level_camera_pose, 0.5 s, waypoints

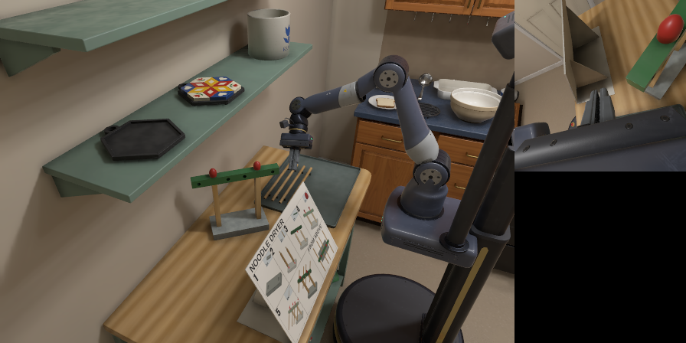R 112 749 1079, -17 71 -68, -90 17 41, 4. Base. Camera 1865, -1 58 82, 100 2 0
R528687520483571432410517541004 B500500500

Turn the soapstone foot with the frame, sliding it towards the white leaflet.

R517706536475566430408507539007
